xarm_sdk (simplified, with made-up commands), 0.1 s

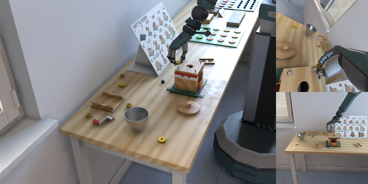R 565 -346 156, 0 0 -100, 81 -58 0, 16, tips 15 30 124, 21 63 126, 4 61 125. Base. Camera 1769 201 849, -70 -46 -54, -52 85 -5
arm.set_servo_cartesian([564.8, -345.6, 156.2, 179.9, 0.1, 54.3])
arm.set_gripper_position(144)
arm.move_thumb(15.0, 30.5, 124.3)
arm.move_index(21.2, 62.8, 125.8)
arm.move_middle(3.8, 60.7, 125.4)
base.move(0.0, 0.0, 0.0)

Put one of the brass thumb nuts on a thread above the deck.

arm.set_servo_cartesian([565.5, -345.2, 155.8, 180.0, 0.1, 54.3])
arm.set_gripper_position(15)
arm.move_thumb(16.1, 43.6, 120.8)
arm.move_index(20.4, 53.3, 122.8)
arm.move_middle(4.1, 57.1, 123.9)
